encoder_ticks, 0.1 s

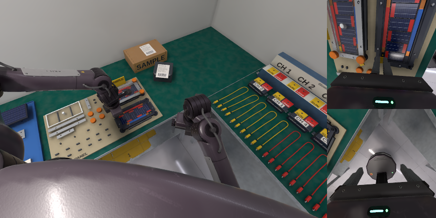R joints 0 0 -32 114 0 -114 33, 374 -33 142, 0 0 -100, 0 -100 0, 110. L joints 82 59 -117 98 -55 -20 -98, 448 341 52, 14 14 -98, -71 -68 -19, 9. Torso joints 824. Camera 122 17 720, 51 11 -85, 21 -98 0
2045,2050,1680,3346,2046,754,2418,110,2977,2715,715,3168,1421,1817,929,9,824

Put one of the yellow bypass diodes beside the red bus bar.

2045,2049,1680,3346,2046,754,2418,110,2959,2694,713,3143,1438,1818,924,6,824
